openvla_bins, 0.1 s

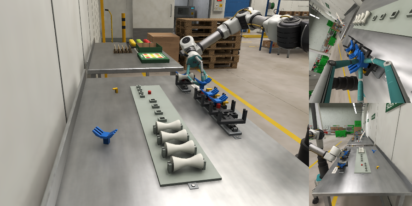R 229 -101 1199, 15 77 -63, -11 64 76, 17, tips 0 -13 198, 13 8 199, -14 8 199. Base. Camera 438, 2 -93 -37

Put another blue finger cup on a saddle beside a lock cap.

128 128 128 128 128 128 3 128 128 128 128 128 128 128 128 128 128 128 128
